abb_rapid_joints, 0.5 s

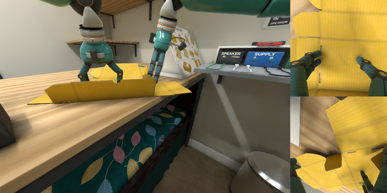R joints 92 49 -55 89 -107 82 72, 616 -101 898, 28 16 -94, -93 28 -23, 126, tips 0 -102 126, 12 103 129, -12 102 129. L joints 111 50 -88 97 -100 74 -14, 565 96 860, 26 3 -96, 5 -100 -2, 90, tips 0 54 145, 12 -52 147, -12 -53 146. Torso joints 415. Base. Head -7 25. Camera 191 -11 979, 90 -11 -42, -12 -99 0
T_ROB_R: MoveAbsJ [92.4,49.1,-55.4,88.6,-107.4,82.5,72.0], vmax, fine, tool0;
T_ROB_R: g_MoveTo 126.1;
T_ROB_R: Set_thumb [0.0,-102.3,125.7];
T_ROB_R: Set_index [11.5,102.6,128.5];
T_ROB_R: Set_middle [-11.5,101.5,129.1];
T_ROB_L: MoveAbsJ [110.8,50.3,-88.2,96.9,-100.4,73.7,-13.8], vmax, fine, tool0;
T_ROB_L: g_MoveTo 89.7;
T_ROB_L: Set_thumb [0.0,54.1,145.1];
T_ROB_L: Set_index [11.5,-52.5,147.0];
T_ROB_L: Set_middle [-11.5,-52.9,146.5];
Set_torso [415.5];
Set_base [0.0,0.0,0.0];
Set_head [-7.0,24.9];

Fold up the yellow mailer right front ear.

T_ROB_R: MoveAbsJ [92.8,44.9,-57.3,94.1,-111.0,84.0,81.9], vmax, fine, tool0;
T_ROB_R: Set_thumb [0.0,-101.5,126.0];
T_ROB_R: Set_index [11.5,102.3,128.8];
T_ROB_R: Set_middle [-11.5,103.5,128.1];
T_ROB_L: MoveAbsJ [110.3,48.9,-89.3,96.0,-100.7,74.2,-14.5], vmax, fine, tool0;
T_ROB_L: g_MoveTo 96.0;
T_ROB_L: Set_thumb [0.0,59.2,146.1];
T_ROB_L: Set_index [11.5,-52.8,147.0];
T_ROB_L: Set_middle [-11.5,-54.2,147.1];
Set_torso [414.6];
Set_head [-7.1,24.9];
